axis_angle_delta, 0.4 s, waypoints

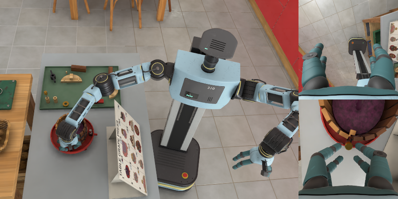R 444 -581 131, -19 -10 -98, -52 85 1, 31, tips 19 -23 131, 19 24 131, -19 22 131, -19 -21 131. L 489 228 413, 0 0 -100, 0 -100 0, 112, tips 19 66 131, 19 -66 131, -19 -66 131, -19 66 131. Base. Camera 1073 -200 1453, -61 -3 -79, -19 97 11

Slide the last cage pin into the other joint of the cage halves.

right position: -0.1 0.0 1.5; gripper: 3.2; thumb: 0.0 -0.1 0.1; index: 0.0 0.0 0.0; middle: 0.0 0.2 0.0; ring: 0.0 -0.2 0.0
left position: 0.0 0.0 0.0; rotation: 0.25 -0.97 0.03 0.1
base: 0.0 0.0 0.0
